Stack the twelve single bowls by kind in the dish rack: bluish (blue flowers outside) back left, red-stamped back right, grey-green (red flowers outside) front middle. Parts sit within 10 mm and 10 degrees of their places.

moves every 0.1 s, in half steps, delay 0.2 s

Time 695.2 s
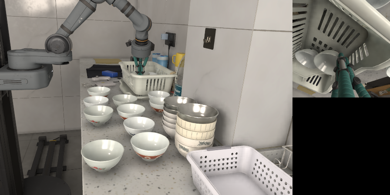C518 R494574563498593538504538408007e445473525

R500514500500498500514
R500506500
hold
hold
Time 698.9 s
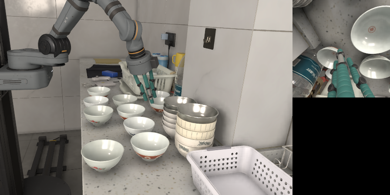C518 R507579487529593524429538441032e443475487

R506518505
R503510503
hold
hold
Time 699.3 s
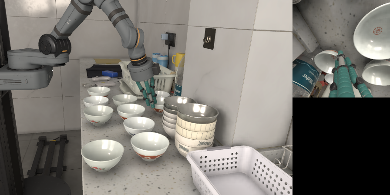C518 R509586488529593524429538441016e447478487

R494486502
R491468505
R487448512
R486430523
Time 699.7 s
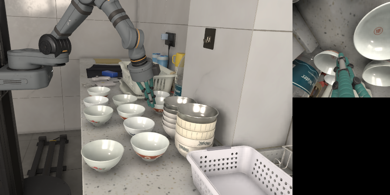C518 R509586489529593524429538441007e447477487

R486418542500502500500
R485412559
R489412573501504502500
R496414579
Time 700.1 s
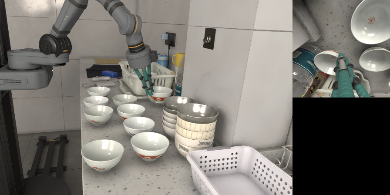C518 R506572493530593524428538441006e438470493

R502422585502504499500
R504430591502504499500
R506444599500506500500
R508460606500506500500
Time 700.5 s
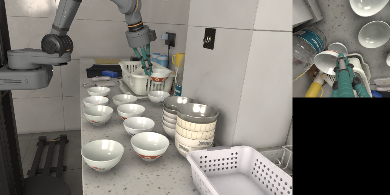C518 R505554510530593523427537443006e429464506

R510480612502504499500
R508496613502504499500
R504510606502504499500
R502516594
